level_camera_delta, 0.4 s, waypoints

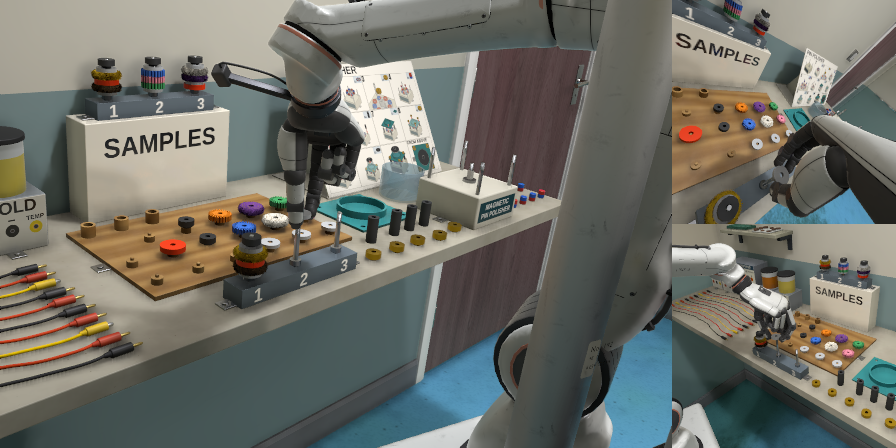R -20 349 946, -1 100 0, 16 1 99, 25, tips 21 43 176, 34 89 178, 9 90 178, -14 61 80, -31 59 72. Base. Camera 463, 4 36 93, 100 -10 0

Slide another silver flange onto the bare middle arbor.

R500505500500500499485t500514496i498493498m500493497r500501499l501500501 B500500500
